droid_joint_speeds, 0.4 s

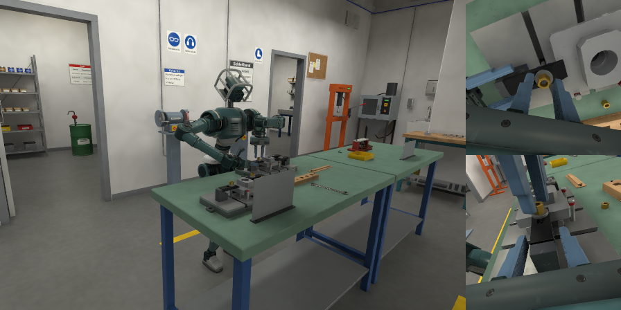R joints 81 74 -111 104 -3 50 -116, 406 -196 81, 11 97 -21, 99 -11 0, 46. L joints 93 -11 -86 72 -89 94 -136, 410 -142 119, 0 0 -100, 62 78 0, 28. Torso joints 397. Base. Camera 1372 -1460 502, -65 73 -23, 74 67 3

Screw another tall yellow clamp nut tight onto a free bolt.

[0.43, 0.00, 0.10, 0.10, -0.59, -0.05, 0.60, 0.67, 0.03, 0.42, 0.24, 0.44, 0.11, -0.09, 0.56, 0.56, -0.001, 0.000, 0.000, 0.000]
